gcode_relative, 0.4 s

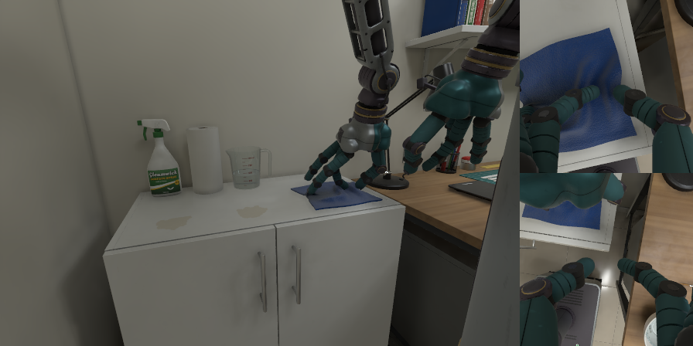R 545 -278 936, 40 8 -91, 16 -99 -1, 40, tips 0 -36 231, 37 164 206, 0 32 234, -37 164 206. L 733 -205 833, 33 -7 -94, -25 -97 -1, 22, tips 0 27 230, 37 -143 222, 0 -24 233, -37 -146 221. Camera 33 289 1106, 93 -23 -27, -25 -97 -4

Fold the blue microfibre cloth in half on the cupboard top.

T1 G91 G1 X18.6 Y29.7 Z-9.4 A0.1 B0.5 C-1.6 S39.4
T2 G91 G1 X15.0 Y10.9 Z41.1 A0.0 B0.3 C1.5 S39.7
T2 M100 (thumb) 0.0 8.5 0.9
T2 M100 (index) 0.0 -23.1 -15.9
T2 M100 (middle) 0.0 -7.7 1.1
T2 M100 (ring) 0.0 -20.7 -15.7
